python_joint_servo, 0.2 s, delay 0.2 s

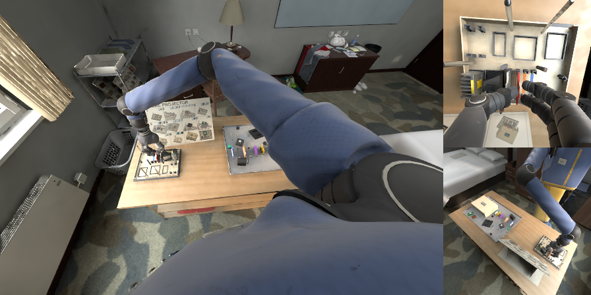R joints 88 5 -115 78 -64 4 93, 795 106 875, -1 2 -100, 33 94 1, 5, tips 0 -9 176, 15 18 177, -15 18 177. Torso joints 838. Base. Head -26 53. Camera 126 -35 1645, 54 -26 -80, -43 -90 0
arm.servo_j([1.544, 0.094, -2.006, 1.361, -1.125, 0.073, 1.628])
arm.gripper.move(0.005)
arm.move_thumb(0.000, -0.009, 0.176)
arm.move_index(0.015, 0.018, 0.177)
arm.move_middle(-0.015, 0.018, 0.177)
torso.move(0.838)
base.move(0.000, 0.000, 0.000)
head.move(-0.446, 0.920)

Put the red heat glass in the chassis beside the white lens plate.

arm.servo_j([1.558, 0.101, -1.995, 1.377, -1.137, 0.078, 1.634])
arm.gripper.move(0.006)
arm.move_thumb(0.000, -0.010, 0.177)
arm.move_index(0.015, 0.019, 0.178)
arm.move_middle(-0.015, 0.018, 0.178)
